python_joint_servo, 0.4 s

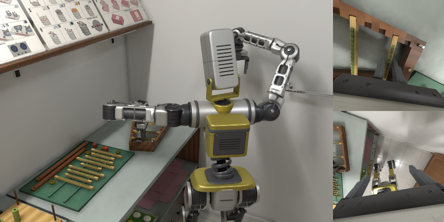R joints 153 29 -121 88 -38 100 -132, 376 -147 433, 0 0 -100, 0 -100 0, 110. L joints 91 79 -108 113 83 -74 112, 363 370 47, 0 0 -100, -98 21 0, 21. Torso joints 388. Base. Camera -1227 342 960, 90 -6 -42, -7 -100 -1
right.servo_j([2.679, 0.499, -2.110, 1.536, -0.657, 1.737, -2.298])
right.gripper.move(0.110)
left.servo_j([1.587, 1.381, -1.888, 1.972, 1.450, -1.293, 1.963])
left.gripper.move(0.021)
torso.move(0.388)
base.move(0.000, 0.000, 0.000)

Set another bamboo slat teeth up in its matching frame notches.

left.servo_j([1.602, 1.389, -1.874, 1.981, 1.462, -1.319, 1.960])
